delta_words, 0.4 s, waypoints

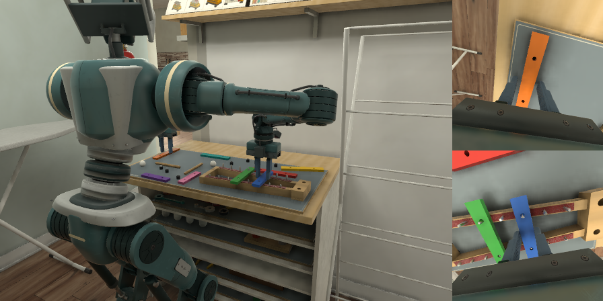R 122 400 1024, -1 100 -1, 89 0 -46, 28. L -304 428 1459, 0 100 0, 88 0 -47, 40. Base. Camera 460, -1 29 96, 100 2 0

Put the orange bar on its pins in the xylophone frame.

R right 0 open 14 L down 4 tipaway 0 close 22 B500500500
